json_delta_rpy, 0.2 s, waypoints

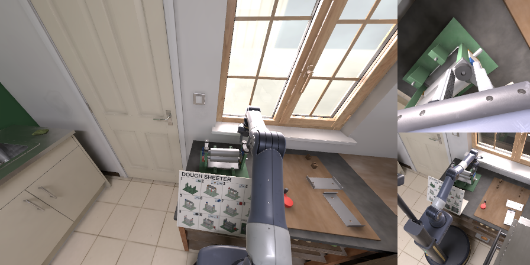R 712 -71 206, 0 0 -100, -43 -90 0, 37. Base. Camera 28 162 798, 78 8 -61, 10 -99 0

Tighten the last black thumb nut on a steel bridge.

{"arm": {"position": {"x": 0.1, "y": 0.1, "z": 0.2}, "rotation": {"roll": 0.5, "pitch": 0.0, "yaw": 29.0}}}
